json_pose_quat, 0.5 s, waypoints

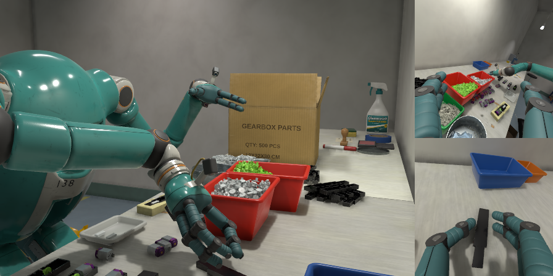R 618 -239 43, 74 -33 -58, -24 -94 23, 28, tips 0 -23 145, 12 22 147, -12 22 146. L 406 271 246, 57 -82 -7, -78 -56 27, 126, tips 0 75 145, 12 -74 147, -12 -74 147. Camera 816 -807 316, -37 91 -16, 93 38 0
{"right": {"position": [0.618, -0.239, 0.043], "rotation": [0.158, 0.886, -0.061, 0.431], "gripper": 0.028, "thumb": [0.000, -0.023, 0.145], "index": [0.012, 0.022, 0.147], "middle": [-0.012, 0.022, 0.146]}, "left": {"position": [0.406, 0.271, 0.246], "rotation": [0.396, 0.688, -0.251, 0.555], "gripper": 0.126, "thumb": [0.000, 0.075, 0.145], "index": [0.012, -0.074, 0.147], "middle": [-0.012, -0.074, 0.147]}}

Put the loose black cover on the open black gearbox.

{"right": {"position": [0.616, -0.240, 0.015], "rotation": [0.163, 0.866, -0.056, 0.470], "gripper": 0.034, "thumb": [0.000, -0.026, 0.145], "index": [0.012, 0.025, 0.147], "middle": [-0.012, 0.025, 0.147]}}
